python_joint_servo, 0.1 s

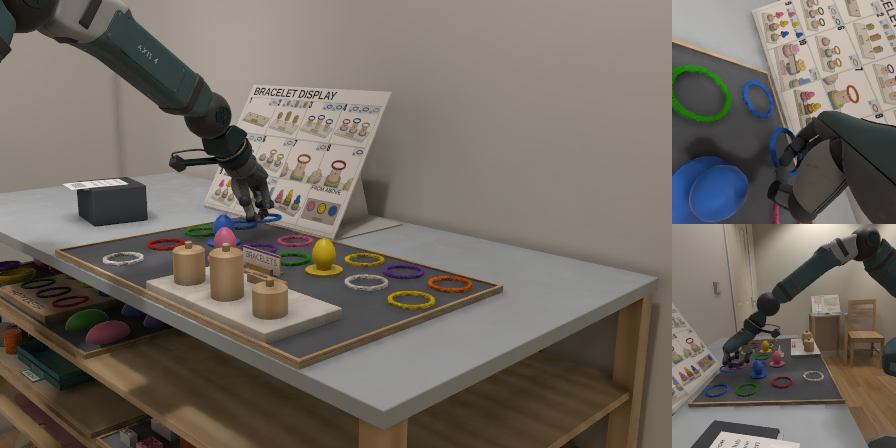R joints -49 40 85 16 -26, 509 512 835, 26 -10 -96, 36 93 0, 0, tips 18 36 106, 19 54 108, 6 44 66. Torso joints 488. Base. Camera 551 -781 1135, 7 97 -23, 100 -7 0
arm.servo_j([-0.853, 0.694, 1.477, 0.275, -0.445])
arm.gripper.move(0.000)
arm.move_thumb(0.018, 0.036, 0.106)
arm.move_index(0.019, 0.054, 0.108)
arm.move_middle(0.006, 0.044, 0.066)
torso.move(0.488)
base.move(0.000, 0.000, 0.000)

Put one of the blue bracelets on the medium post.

arm.servo_j([-0.840, 0.609, 1.537, 0.316, -0.444])
arm.move_thumb(0.018, 0.038, 0.105)
arm.move_index(0.020, 0.052, 0.106)
arm.move_middle(0.006, 0.044, 0.067)
